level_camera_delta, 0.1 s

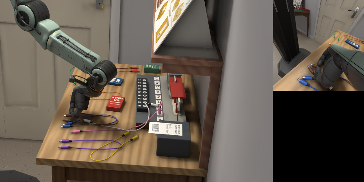R -200 854 1515, -32 93 -18, -25 10 96, 0, tips 22 42 129, 25 65 131, 8 53 80, -13 49 71. Camera 866, 2 44 90, 100 -5 0

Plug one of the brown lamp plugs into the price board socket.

R503481504503507492501t501504498i501495497m500501498r500501498
